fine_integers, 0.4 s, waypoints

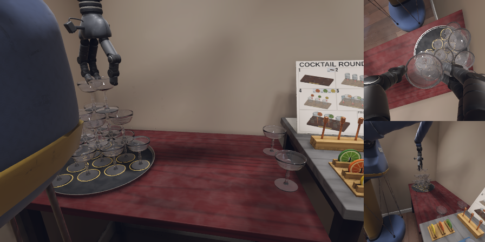R 591 66 358, 0 -1 -100, 41 91 -1, 80, tips 0 -53 176, 15 50 178, -15 49 178. Camera -13 -315 446, 92 20 -34, 21 -98 -3
59101,6586,35768,-6631,-30690,219,8016,0,-5314,17638,1517,4966,17789,-1517,4937,17769

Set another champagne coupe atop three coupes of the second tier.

61234,17913,37581,-5514,-30930,82,6594,0,-4346,17558,1517,4102,17704,-1517,4081,17686
